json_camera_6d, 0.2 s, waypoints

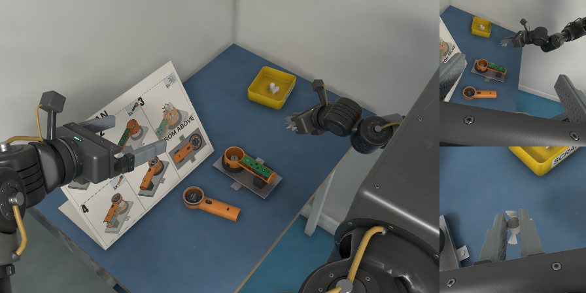R 210 -80 1264, -42 -5 91, 83 -44 36, 16. L -143 -20 730, 60 -29 74, 79 35 -50, 110. Camera 1030, 0 -64 -77
{"right": {"position": [0.210, -0.080, 1.264], "rotation": [-0.379, -0.899, -0.218, 0.827, -0.435, 0.357], "gripper": 0.016}, "left": {"position": [-0.143, -0.020, 0.730], "rotation": [0.116, -0.890, -0.441, 0.789, 0.352, -0.504], "gripper": 0.110}}

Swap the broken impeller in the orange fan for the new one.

{"right": {"position": [0.150, -0.057, 1.243], "rotation": [-0.483, -0.834, -0.267, 0.698, -0.550, 0.458], "gripper": 0.000}, "left": {"position": [-0.143, -0.020, 0.731], "rotation": [0.116, -0.890, -0.441, 0.788, 0.353, -0.504], "gripper": 0.110}}
